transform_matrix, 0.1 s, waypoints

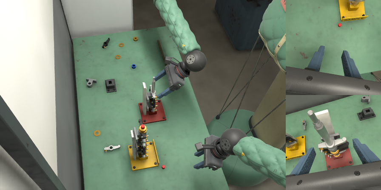R 636 -9 952, 72 -3 -70, -4 -100 0, 86. L 565 349 940, 39 -15 -91, -35 -94 0, 40. Base. Camera 856 728 1981, -12 -56 -82, -98 20 0
right matrix: 0.696 -0.036 0.717 0.636 -0.026 -0.999 -0.026 -0.009 0.717 -0.001 -0.697 0.952; gripper: 0.086
left matrix: 0.852 -0.345 0.393 0.565 -0.312 -0.939 -0.148 0.349 0.420 0.004 -0.908 0.940; gripper: 0.040
base: 0.000 0.000 0.000

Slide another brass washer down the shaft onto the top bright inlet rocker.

right matrix: 0.696 -0.038 0.717 0.620 -0.027 -0.999 -0.027 -0.037 0.717 0.000 -0.697 0.952
left matrix: 0.852 -0.345 0.393 0.565 -0.312 -0.939 -0.148 0.350 0.420 0.004 -0.908 0.940
base: 0.000 0.000 0.001
